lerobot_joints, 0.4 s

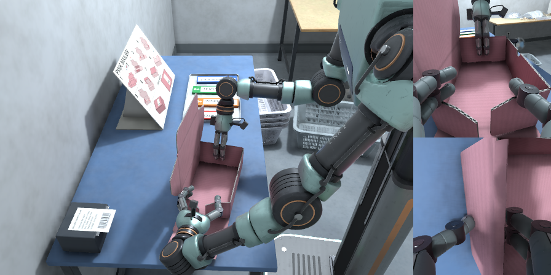R joints 1 -7 90 17 -89 -86, 432 -97 41, 3 40 -91, 7 91 40, 17, tips 0 -16 143, 12 18 146, -12 18 146. L joints 24 12 32 86 -98 -41, 451 136 87, -7 -98 -17, -99 9 -10, 64, tips 0 42 145, 12 -38 147, -12 -41 147. Torso joints 828. Base. Camera 312 783 877, 14 -75 -65, -99 -17 -2
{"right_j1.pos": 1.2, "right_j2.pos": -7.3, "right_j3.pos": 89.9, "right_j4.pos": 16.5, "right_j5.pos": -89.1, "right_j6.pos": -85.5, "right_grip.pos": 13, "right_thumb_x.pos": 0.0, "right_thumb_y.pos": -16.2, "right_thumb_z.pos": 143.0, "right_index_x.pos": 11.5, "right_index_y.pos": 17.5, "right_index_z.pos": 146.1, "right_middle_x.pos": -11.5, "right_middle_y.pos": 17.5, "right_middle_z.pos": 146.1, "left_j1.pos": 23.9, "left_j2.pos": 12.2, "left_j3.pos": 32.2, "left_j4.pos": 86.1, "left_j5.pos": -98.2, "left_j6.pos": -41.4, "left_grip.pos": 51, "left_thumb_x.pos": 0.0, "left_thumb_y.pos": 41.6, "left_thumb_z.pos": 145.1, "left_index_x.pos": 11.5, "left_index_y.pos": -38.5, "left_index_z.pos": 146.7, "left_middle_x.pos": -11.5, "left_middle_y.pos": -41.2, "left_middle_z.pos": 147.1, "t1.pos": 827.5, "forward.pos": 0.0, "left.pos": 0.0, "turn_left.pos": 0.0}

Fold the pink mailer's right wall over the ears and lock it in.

{"right_j1.pos": 1.1, "right_j2.pos": -4.9, "right_j3.pos": 89.1, "right_j4.pos": 21.9, "right_j5.pos": -88.2, "right_j6.pos": -85.9, "right_grip.pos": 0, "right_thumb_x.pos": 0.0, "right_thumb_y.pos": -0.5, "right_thumb_z.pos": 136.7, "right_index_x.pos": 11.5, "right_index_y.pos": -1.0, "right_index_z.pos": 139.2, "right_middle_x.pos": -11.5, "right_middle_y.pos": -0.1, "right_middle_z.pos": 139.2, "left_j1.pos": 23.9, "left_j2.pos": 12.2, "left_j3.pos": 31.6, "left_j4.pos": 86.0, "left_j5.pos": -98.2, "left_j6.pos": -41.8, "left_grip.pos": 50, "left_thumb_x.pos": 0.0, "left_thumb_y.pos": 40.4, "left_thumb_z.pos": 145.3, "left_index_x.pos": 11.5, "left_index_y.pos": -38.8, "left_index_z.pos": 146.7, "left_middle_x.pos": -11.5, "left_middle_y.pos": -40.5, "left_middle_z.pos": 147.1, "t1.pos": 827.4, "forward.pos": 0.0, "left.pos": 0.0, "turn_left.pos": 0.0}
